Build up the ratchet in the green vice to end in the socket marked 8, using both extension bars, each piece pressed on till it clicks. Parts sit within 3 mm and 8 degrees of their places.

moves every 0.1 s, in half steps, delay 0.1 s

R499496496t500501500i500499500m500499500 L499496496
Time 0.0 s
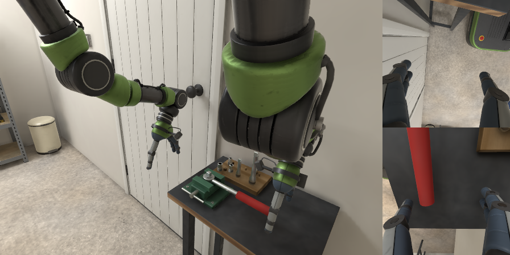C524 R561610366500600500560500580126t500425646i512574647m488574647e523522315 L473610432500600500440500420126t500575645i512426647m488426647e436522382

R505500493504496497500t500509500i500491500m500491500
R511498494507490495500t500512500i500488500m500488500
R517494491511480490500t500511499i500489499m500489499
R522488486514472486500t500510499i500490499m500490499
R526480484516464483500t500511500i500489500m500489500
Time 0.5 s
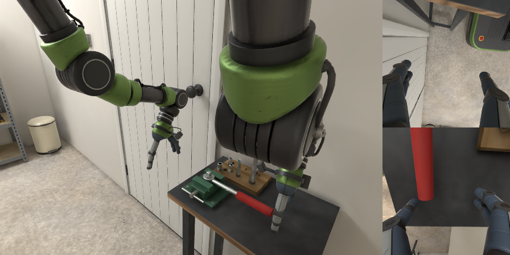C524 R563610364503600504554495584105t500438646i512560647m488560647e522523313 L474610432500600500439500420126t500575645i512426647m488426647e436522382

R528474483516460483500t500512500i500488500m500488500
R528468487512458486500t500512500i500488500m500488500
R529464489508456489500t500512500i500488500m500488500
R527458494506456489500t500512500i500488500m500488500
R524456496503454491500t500512500i500488500m500488500
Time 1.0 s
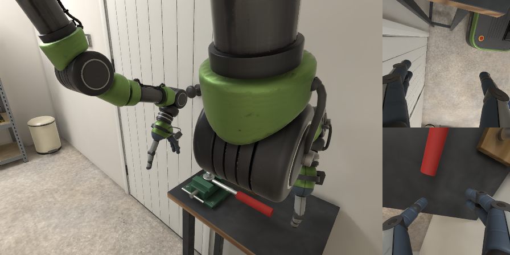C524 R569604362510598516525482595070t500456645i512543647m488543647e516526305 L474610432500600500439500420126t500575645i512426647m488426647e436522382

R522454500501454494500t500512500i500488500m500488500
R521454503497454494500t500512500i500488500m500488500
R519454503497454496500t500512500i500488500m500488500
R517454505496454499500t500503499i500498499m500498499
R517458505496454501500t500508498i500493499m500493499
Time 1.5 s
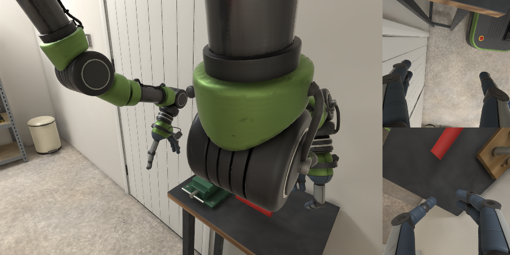C524 R574594363507598519491481598035t500474646i512525647m488525647e514527302 L474610432500600500439500420126t500575645i512426647m488426647e436522382

R515460508496454499500t500502500i500499500m500499500
R515464508496454499500t500507498i500494499m500494499
R513466508498452498500t500500501i500498501m500498501
R513468506498452500500t500504499i500497499m500497499
R513470506498454498500t500497502i500501501m500501501
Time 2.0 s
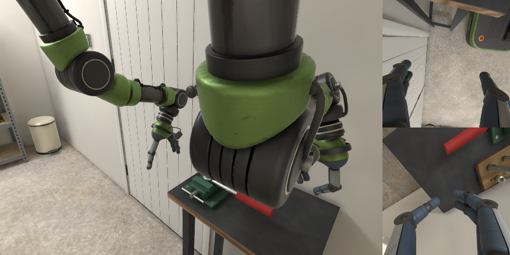C524 R578586365501598518457484589026t500479644i512521646m488521646e515527303 L474610432500600500439500420126t500575645i512426647m488426647e436522382

R513470506498454498500t500498501i500501500m500501500
R513470508498454498500t500498501i500501501m500501501
R511470508500454498500
R512470510499454496500
R512472510497454496500
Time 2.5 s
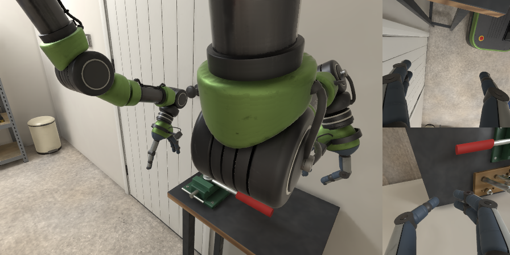C524 R581580366496599516429486569027t500477645i512522647m488522647e515526303 L474610432500600500439500420126t500575645i512426647m488426647e436522382

R512472510495452497500
R510472513495452497500
R508472513495454497500
R508472513495454497500
R506474513493454497500
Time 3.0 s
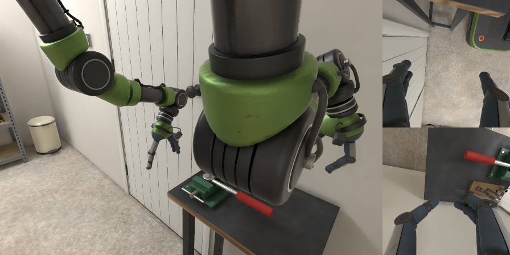C524 R583574369493599511409489541027t500477645i512522647m488522647e516526304 L474610432500600500439500420126t500575645i512426647m488426647e436522382

R506478511493454497500
R504480512493454497500
R502482510495454497500
R502482510495454497500
R501486508495458497500
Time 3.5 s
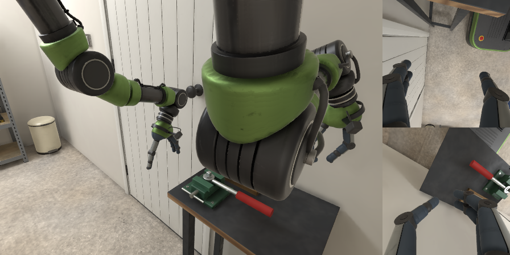C524 R584570372493600503401493508027t500477645i512522647m488522647e517526305 L474610432500600500439500420126t500575645i512426647m488426647e436522382

R501490506495466497500
R501492504497478496500
hold
hold
hold
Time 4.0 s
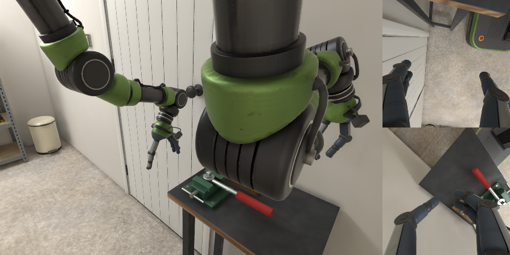C524 R585568373495600499401495488027t500477645i512522647m488522647e516526305 L474610432500600500439500420126t500575645i512426647m488426647e436522382

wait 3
R497498496
hold
hold
R498498498
hold
hold
B500501500
B501508500
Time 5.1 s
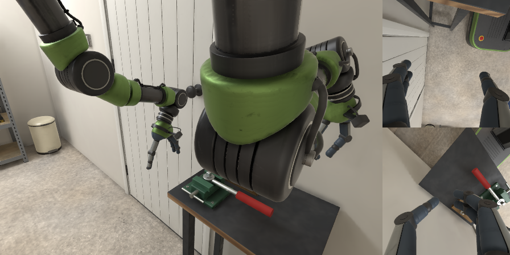C524 R585568373495600500401495488027t500477645i512522647m488522647e516526304 L474610432500600500439500420126t500575645i512426647m488426647e436522382

B503521500
B506535500
B508547500
B509555500
B509559500
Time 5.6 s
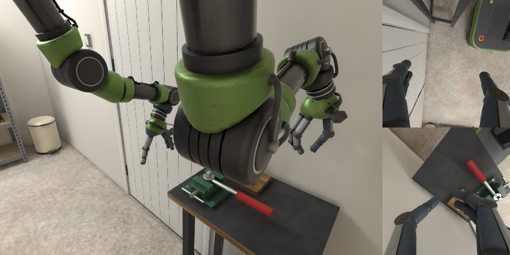C524 R576568382494600500401494488027t500477645i512522647m488522647e507526315 L465610441500600500439500420126t500575645i512426647m488426647e426521393

B509559500
B509555500
B508547500
B506536500
B504524500
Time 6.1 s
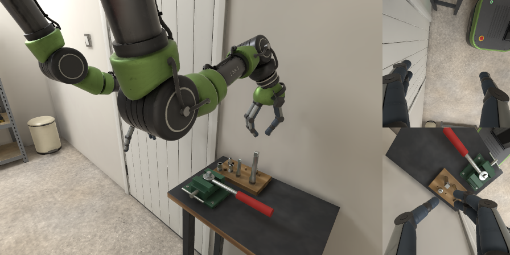C524 R553568406495600499401495488027t500477645i512522647m488522647e485526337 L442610465500600500439500420126t500575645i512426647m488426647e405522415

B501510500
hold
hold
hold
hold
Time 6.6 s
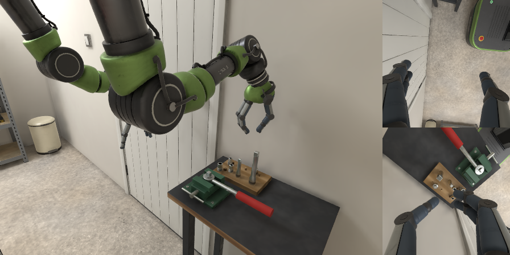C524 R550568409495600500401495488027t500477645i512522647m488522647e481526341 L439610468500600500439500420126t500575645i512426647m488426647e401522419

hold
hold
hold
hold
hold
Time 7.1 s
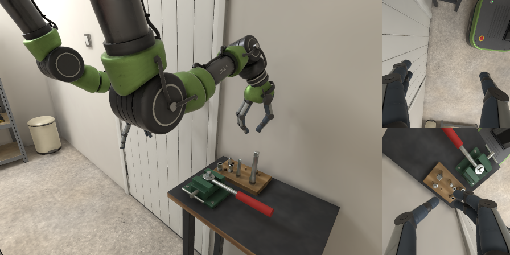C524 R549568410495600499401495488027t500477645i512522647m488522647e481526341 L438610469500600500440500420126t500575645i512426647m488426647e401522419

R504508489
R510520484
R516540471
R520556462
R519564465
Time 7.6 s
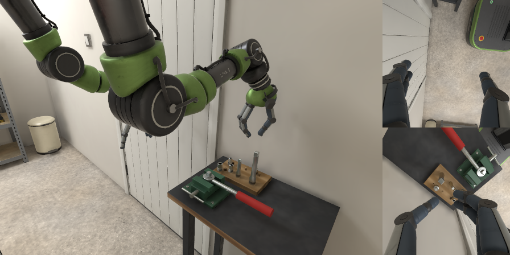C524 R551571407495600500401495488027t500477645i512522647m488522647e481526340 L438610469500600500439500420126t500575645i512426647m488426647e401522419

R514564475
R506574487
R501584494
R497580496
R498566498t500504500i500495500m500495500
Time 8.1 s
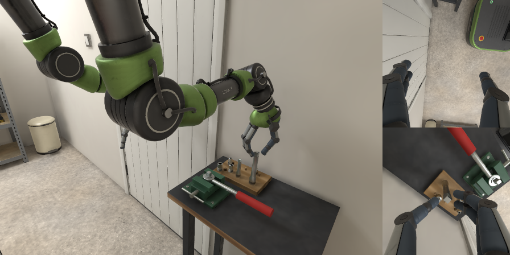C524 R554587402494600499401494488027t500477645i512522647m488522647e480527338 L438610469500600500439500420126t500575645i512426647m488426647e401522419

R498548500t500505500
R500534500t500505500i500494500m500494500
R500518498t500505500i500494500m500494500
Rt500505500i500494500m500494500
R498502498t500505500i500494500m500494500
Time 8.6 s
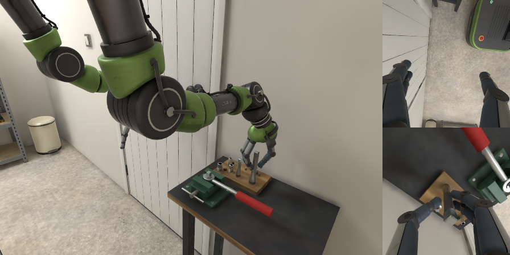C524 R554598403495600499401495488016t500483645i512516647m488515647e481527338 L439610469500600500439500420126t500575645i512426647m488426647e401522419

Rt500505500i500494500m500494500
Rt500500499i500499500m500494500
Rt500499500i500500499m500494500
Rt500505498i500494497m500497498
Rt500512495i500489496m500494496
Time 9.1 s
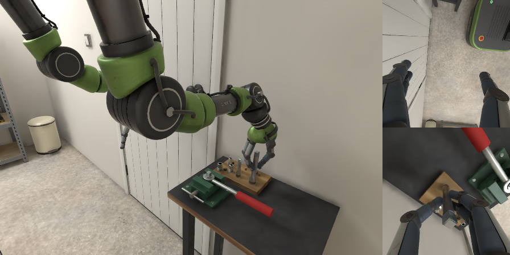C524 R554598402495600500401495488008t500485646i512512647m488508648e481527338 L438610469500600500439500420126t500575645i512426647m488426647e401522419

Rt500514494i500489496m500494496
Rt500512495i500489496
R500490498t500512496i500488496
R500478498i500487495
R494464499t500512495m500495498
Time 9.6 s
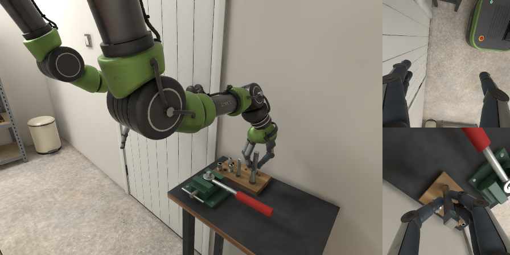C524 R554598402495600499401495488004t500488645i512512647m488506646e481527338 L439610469500600500439500420126t500575645i512426647m488426647e401522419

R479454497
R457446497t500513494i500485494m500494497
R428440495t500514494i500484493m500493497
R404438493t500515493i500483493m500492497
R387440492
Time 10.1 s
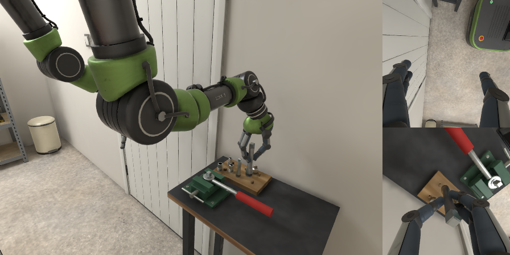C524 R548589402495600500401495488003t500489645i512512647m488506645e476528335 L439610469500600500439500420126t500575645i512426647m488426647e401522419

R381446493500502502500m500493497
R379454493
R392464493
R410478494500500502500
R437490496
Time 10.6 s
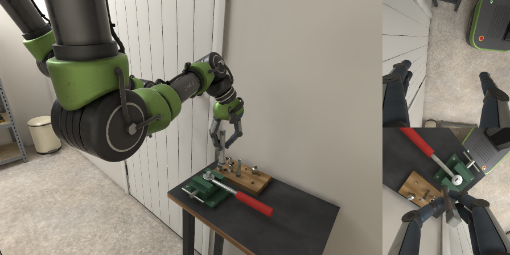C524 R523578401495600500401495489003t500489645i512512647m488505645e467529324 L438610469500600500439500420126t500575645i512426647m488426647e401522419

R463502496
R481506497
Ri500482492m500494497
hold
hold
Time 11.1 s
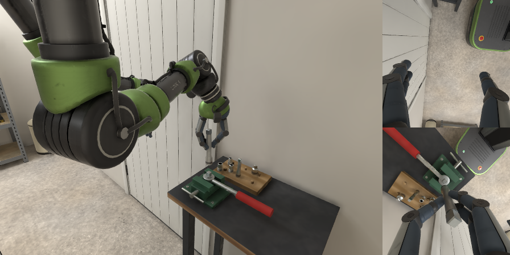C524 R515578400494600500401494489003t500489645i512512647m488505645e465529320 L438610469500600500439500420126t500575645i512426647m488426647e401522419

R501504494499500504500
R502510488497500507500
R501514484495500507500
R502516486495500507500
R502516488
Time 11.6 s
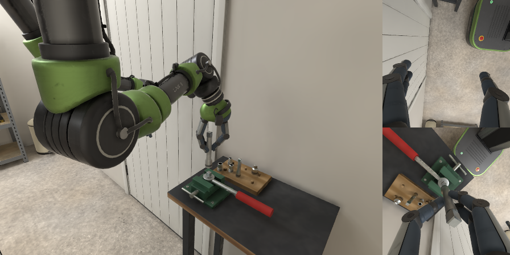C524 R515580399491600498401491489003t500489645i512512647m488505645e465529320 L438610469500600500439500420126t500575645i512426647m488426647e401522419

R501516492496502503500
R499516494
R497516496
R498514498i500481491m500495498
R498512498
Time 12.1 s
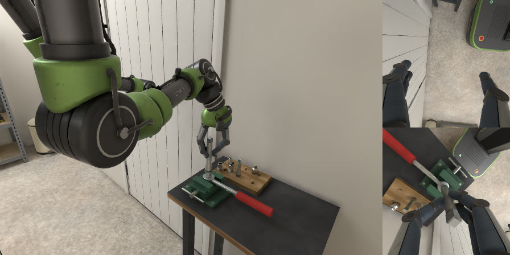C524 R515584397489599496401489490002t500489645i512512647m488505645e465529321 L438610469500600500439500420126t500575645i512426647m488426647e401522419

hold
hold
R500498498
hold
hold
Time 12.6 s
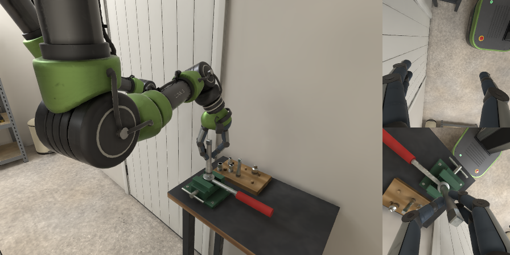C524 R515585397489599496401489490002t500489645i512512647m488505645e465529320 L438610469500600500439500420126t500575645i512426647m488426647e401522419

R500508498t500521489i500475487m500489495
R500518498t500527484i500470484m500484492
R500524498i500470483
R498526498i500469482m500489494
R498532498i500468482m500494497
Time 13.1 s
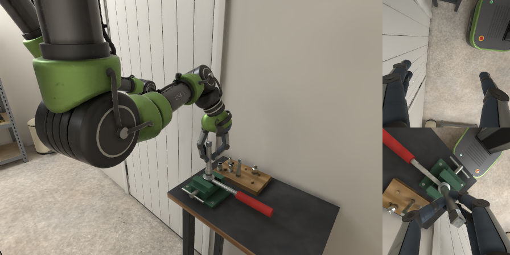C524 R516587397489599496401489490000t500492643i512513647m488499643e465529321 L438610469500600500439500420126t500575645i512426647m488426647e401521419

R497540496
R497538496i500472487m500487492
hold
R491528495500500502500
hold
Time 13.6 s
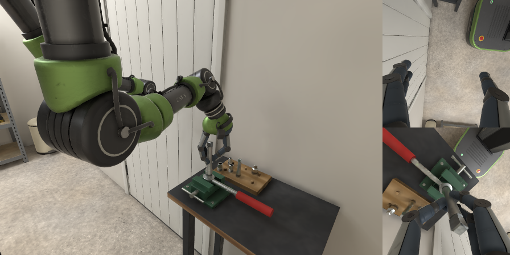C524 R517589398490599496401489490000t500493641i512514647m488498642e466529322 L438610469500600500439500420126t500575645i512426647m488426647e401521419

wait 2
R489530496
R489532496
hold
R489530496
hold
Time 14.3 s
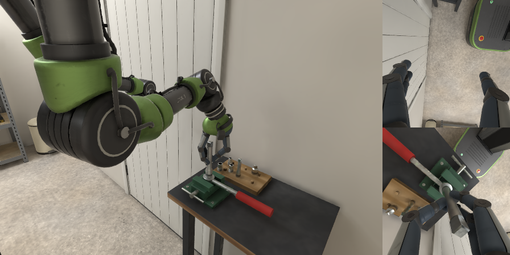C524 R517590398489599496401489490000t500493641i512514647m488498641e466529322 L438610469500600500439500420126t500575645i512426647m488426647e401521419

hold
R489512496
R489498496
R489492496
R489488496
hold
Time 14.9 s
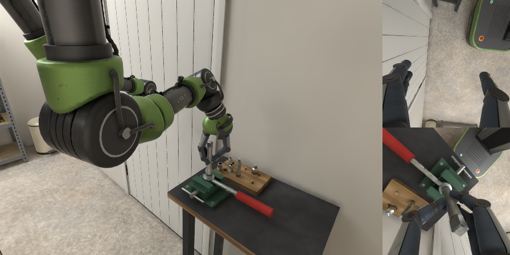C524 R516590398489599496401488490000t500493642i512514647m488497641e465529321 L439610469500600500439500420126t500575645i512426647m488426647e401522419

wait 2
R491492497
Rt500525485m500491494
hold
R493494497
R498498498
R500500498t500513493i500485494m500495497
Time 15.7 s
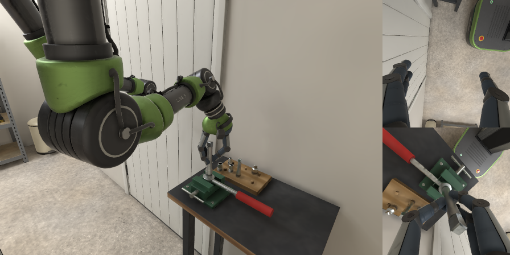C524 R516589398489599496401489490000t500492643i512513648m488497641e465529321 L439610469500600500439500420126t500575645i512426647m488426647e400522419

Rt500499500i500499500m500499500
R498500498t500498500i500501500m500501500
Rt500497500i500502499m500503499
Rt500497500i500503499m500504500
Rt500492501i500507499m500516502
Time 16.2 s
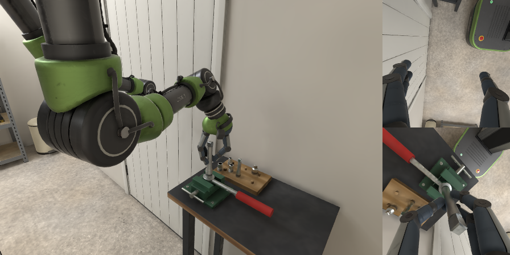C524 R516589398489599496401489490001t500489643i512516648m488498641e465529321 L438610469500600500439500420126t500575645i512426647m488426647e401522419

Rt500491502i500508499m500524505
Rt500492502i500505499m500528505
Ri500501499m500524503
R500500498t500497501m500507502
Ri500499500m500497501
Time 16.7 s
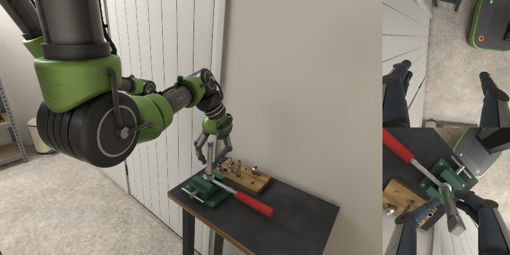C524 R516589398489599496401489490029t500479645i512523647m488528646e465529321 L438610469500600500439500420126t500575645i512426647m488426647e401522419

hold
Ri500499500m500495500
hold
hold
R498486498t500499500i500501500m500501500
R500468498m500501500
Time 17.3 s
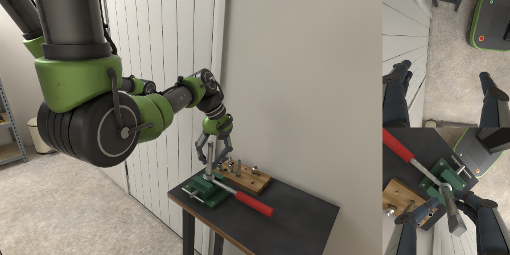C524 R516590398489599496401489490027t500478646i512522647m488522647e465529321 L438610469500600500439500420126t500575645i512426647m488426647e401522419

R500438498t500499500
R500412498
R500400500
R506404501500502500500
R526430510500506498500
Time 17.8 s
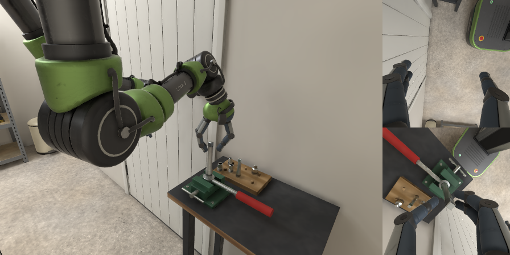C524 R516576398489599497401489490029t500477646i512523647m488523647e465529321 L438610469500600500439500420126t500575645i512426647m488426647e401522419

R552462522500512498500
R578500532500516498500
R596528541502518498500
R604550544501520496500
R604562544501520496500
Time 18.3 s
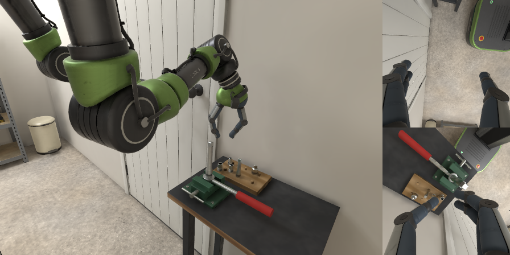C524 R528570403490599498401490499029t500477646i512523647m488523647e472529332 L438610469500600500439500420126t500575645i512426647m488426647e401522419

R600572541501522494500
R595580539503522493500
R587588537503522493500
R578592534503520495500
R561586527503518495500
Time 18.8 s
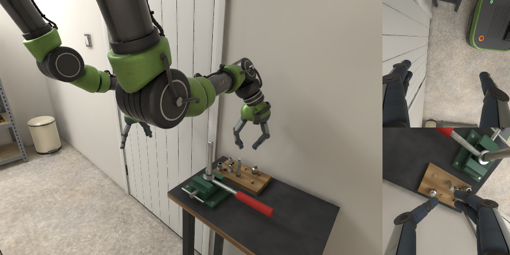C524 R550586412492600500401492514029t500477646i512523647m488523647e484524346 L438610469500600500439500420126t500575645i512426647m488426647e401522419

R541574518501514496500
R522552509501510496500
R509530503
R500514500
hold
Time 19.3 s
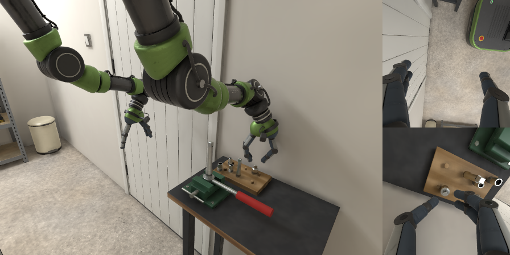C524 R559600416494600501403494524029t500477646i512523647m488523647e492519355 L439610469500600500439500420126t500575645i512426647m488426647e401522419

hold
hold
hold
R500498498
R500498498502502498500
R499496496504504497500
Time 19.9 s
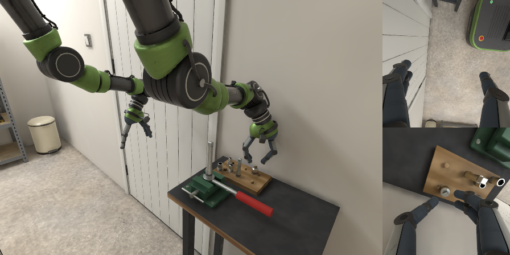C524 R559601416495600501403495524029t500477646i512523647m488523647e493519355 L439610469500600500439500420126t500575645i512426647m488426647e401522419

R501496496505504495500
R501498494507506493500
R501510494509508493500
R499524494511508492500
R500536498509508493500
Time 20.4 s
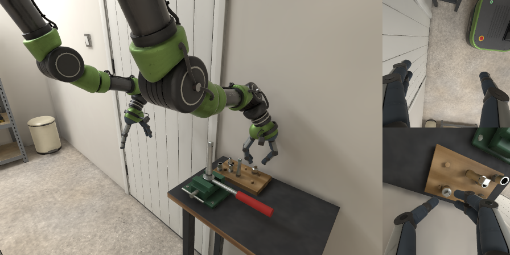C524 R560602416499600506404497528029t500477646i512523647m488523647e491521353 L438610469500600500439500420126t500575645i512426647m488426647e401522419

R498542498
R498538498t500505500i500495500m500494500
R498532498
R500522498t500505500i500495500m500494500
Rt500505500i500495500m500494500
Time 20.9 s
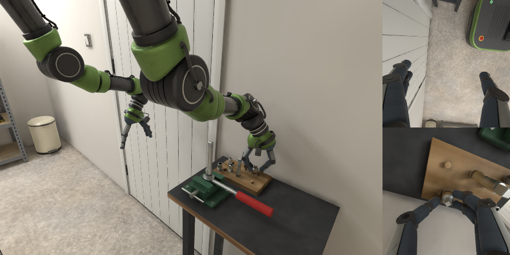C524 R560610416502600509405499531021t500481646i512519647m488518647e491520354 L439610469500600500439500420126t500575645i512426647m488426647e401522419

Rt500505500i500495500m500494500
Rt500501500i500498500m500494500
Rt500506498i500496499m500496498
R498500498t500512495i500492497m500492496
Rt500517492i500488495m500488494
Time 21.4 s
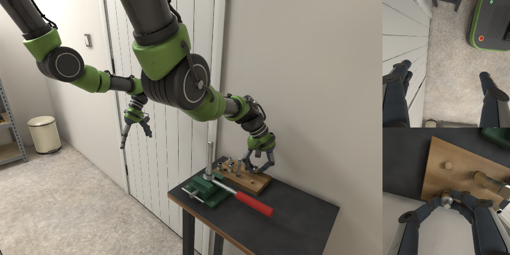C524 R560611416502600509405499531015t500483646i512516647m488514647e492520354 L438610469500600500439500420126t500575645i512426647m488426647e401522419

hold
Ri500488495m500487495
Rt500515494i500487495
R498496498
R498486498
R498472498
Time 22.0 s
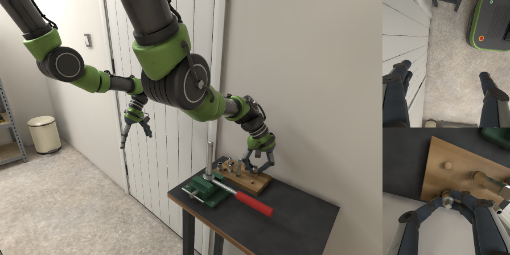C524 R560611416502600509405499531013t500485645i512516646m488514647e492520354 L438610469500600500439500420126t500575645i512426647m488426647e401522419

R493454497500494500500
R487436494500486500500
R467418485500476500500
R448406476500468502500
R430402469500464502500
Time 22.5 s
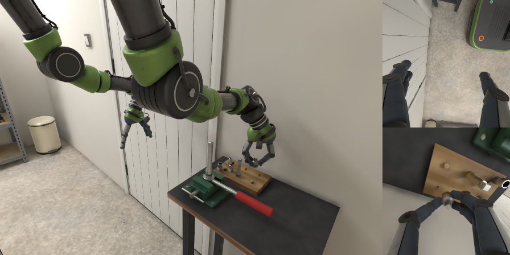C524 R558601415501600509403499524013t500485645i512516646m488514647e487523349 L439610469500600500439500420126t500575645i512426647m488426647e401522419

R421402464500460502500
R413406461500460502500
R409410460500460502500
R407414460498460502500
R404418459498460502500
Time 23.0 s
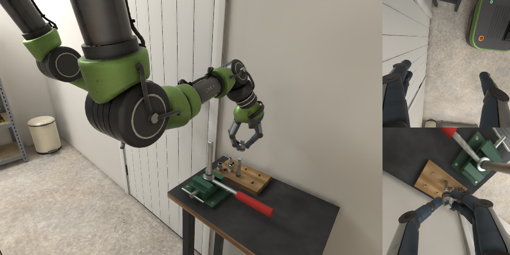C524 R541580408498600509400498496013t500485645i512516646m488514647e473528332 L438610469500600500439500420126t500575645i512426647m488426647e401522419

R402426459498460502500
R402434457500462502500
R413454463500468502500
R430474469500476502500
R454494481498484502500
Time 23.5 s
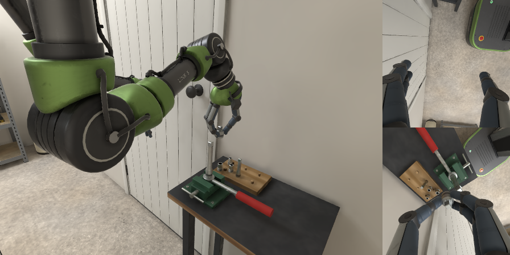C524 R521565399495600508405498468013t500485645i512516646m488514647e463529317 L438610469500600500439500420126t500575645i512426647m488426647e401522419

R476504490
R491506497500496502500
hold
hold
hold
